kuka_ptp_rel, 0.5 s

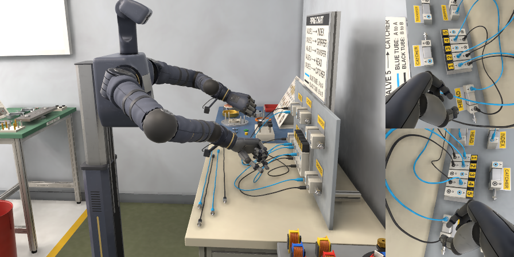R joints 70 55 -99 120 1 -58 29, 562 -213 124, 63 -46 -63, 61 79 4, 8, tips 15 30 125, 15 63 126, 7 43 73, -10 41 65, -22 39 59. L joints 67 55 -80 132 14 -74 17, 536 195 219, 61 48 -63, -65 76 -4, 8, tips 16 -31 124, 15 -63 125, 6 -44 74, -10 -41 66, -21 -40 59. Torso joints 771. Base. Camera 473 -1475 604, -12 96 -26, 99 11 -3

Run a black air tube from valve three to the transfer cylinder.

R: PTP_REL {A1 -7.14, A2 -6.66, A3 1.37, A4 5.21, A5 -4.14, A6 -27.72, A7 10.18}
L: PTP_REL {A1 -9.49, A2 7.08, A3 -3.96, A4 4.63, A5 -13.13, A6 -12.90, A7 15.73}
L: GRIP(7.4)
L: SET_little({little_x 0.6, little_y 0.6, little_z 1.1})
